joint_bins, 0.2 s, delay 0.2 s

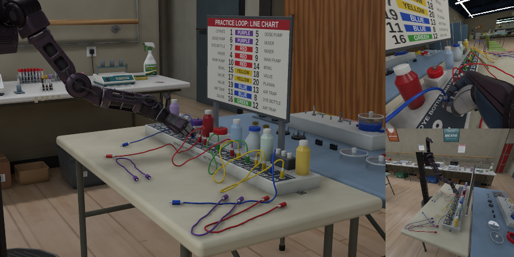R joints 18 21 38 50 -42 -32 116, 444 -610 66, 65 -31 -69, -40 -92 3, 1, tips 10 29 104, 13 48 105, 5 38 52, -9 36 47, -18 35 43. Torso joints 747. Base. Camera -1205 -1591 526, 84 50 -22, 51 -86 0

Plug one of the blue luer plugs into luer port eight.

130 129 128 122 123 131 133 1 129 130 127 129 126 126 128 128 128 128 128 128 128 128 128 128 128 128 128
